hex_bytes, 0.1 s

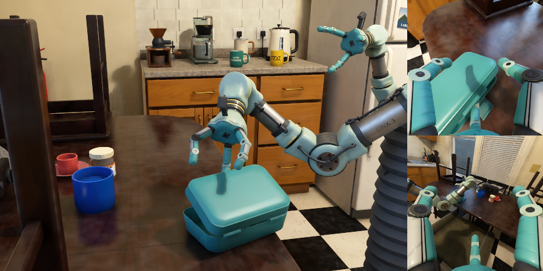R 437 105 1286, -77 7 -63, -58 34 74, 142, tips 0 -82 147, 71 41 147, -71 41 147. L 30 323 773, -24 59 -78, -92 -39 -2, 96, tips 0 56 147, 48 -28 147, -49 -28 147. Camera 464, 0 30 95, 100 0 0

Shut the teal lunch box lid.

80080080080080080000080080080080080080080080080079581180D82185D86E52E800800800800800800800800800
